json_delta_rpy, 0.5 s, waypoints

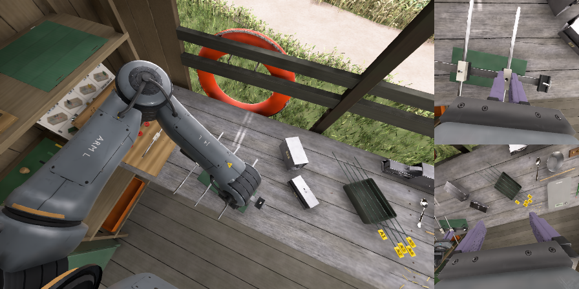R 538 -525 488, 1 1 -100, -10 -99 -1, 94. L 383 2 132, 34 -7 -94, -21 -98 0, 16. Base. Camera 217 25 798, 40 18 -90, 40 -91 0

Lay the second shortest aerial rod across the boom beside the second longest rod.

{"left": {"position": {"x": -0.1, "y": -0.1, "z": -16.2}, "grip": 0.00}}
